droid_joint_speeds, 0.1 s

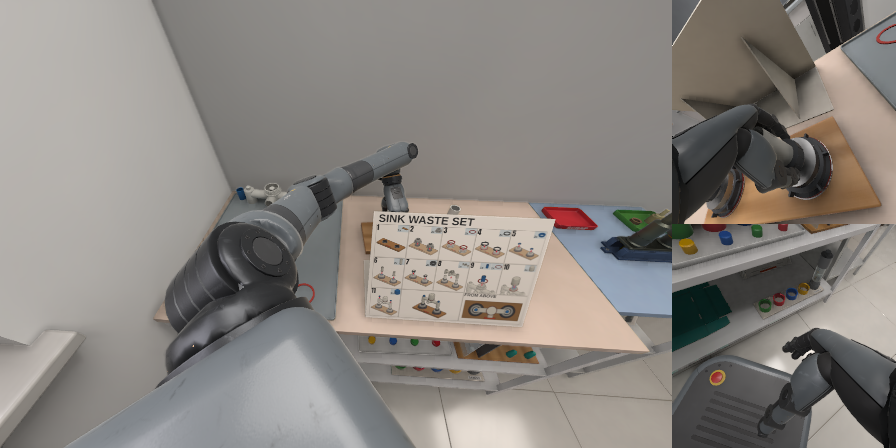R joints -14 13 -33 52 -148 16 -162, 190 -65 478, -37 37 -85, 90 -9 -43, 96, tips 17 -13 122, 29 106 123, 6 107 125, -18 107 121. L joints 45 50 -27 52 93 -102 -108, 570 401 904, 2 -1 -100, 34 94 0, 42, tips 17 -18 123, 26 -76 124, 6 -76 124, -13 -40 60. Torso joints 708. Base. Head 54 46. Camera 96 65 1465, 41 56 -72, 81 -59 0

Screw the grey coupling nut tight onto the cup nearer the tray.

[-0.02, -0.01, 0.02, 0.02, -0.03, 0.00, 0.01, 0.00, 0.000, 0.000, 0.000, 0.000, 0.000, 0.000, 0.000, 0.000, 0.000, 0.000, 0.000, 0.000, 0.00, -0.01, -0.02, 0.01, -0.01, -0.06, -0.14, 0.71, 0.001, 0.013, 0.000, 0.000, 0.000, 0.000, 0.000, 0.000, 0.000, 0.000, 0.000, 0.000, 0.000, 0.000, 0.000, 0.00, 0.00, 0.00]
